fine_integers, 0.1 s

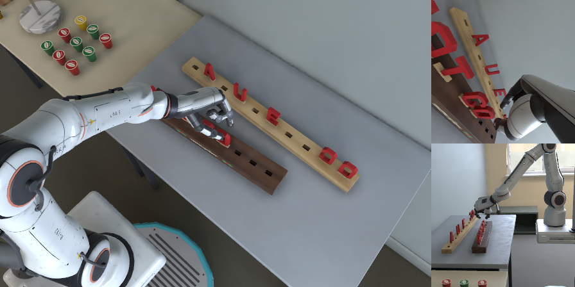R 559 4 140, 12 -63 -77, 99 6 10, 14, tips 21 42 176, 22 91 178, 9 63 94, -14 59 84, -31 57 76. Base. Camera 193 -308 1035, 31 30 -90, 66 -75 -2
55867,437,13976,17618,18000,-5290,1390,2105,4183,17638,2178,9145,17807,946,6262,9384,-1413,5903,8383,-3113,5730,7612,0,0,0

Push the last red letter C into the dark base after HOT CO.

57823,-2902,14833,18385,17915,-4429,1677,2112,3967,17636,2105,9339,17837,891,6245,10014,-1422,5748,9029,-3044,5616,8082,8,-11,-3
